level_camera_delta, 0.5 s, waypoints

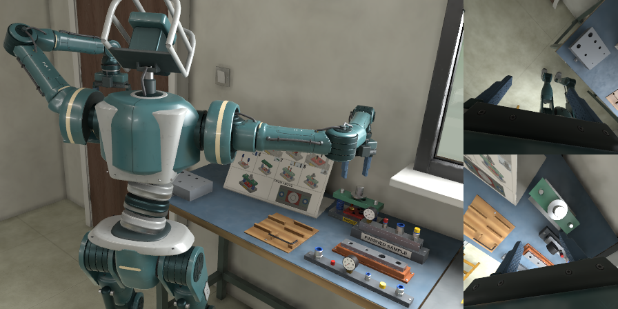R 454 589 1418, 0 100 0, 95 0 31, 73. L -421 437 1607, 0 100 0, 98 0 -18, 110. Base. Camera 1597, 2 36 93, 100 -5 0

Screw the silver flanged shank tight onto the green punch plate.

R499499498500499501500 L500500500
